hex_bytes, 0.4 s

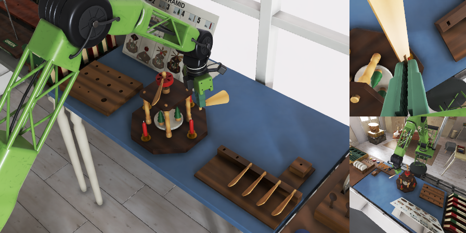R 22 1047 1161, 7 99 -9, 43 -11 -90, 4. Base. Camera 1950, -4 68 73, 100 6 0

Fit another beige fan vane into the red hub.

65054F40B91281B962FF3800800800
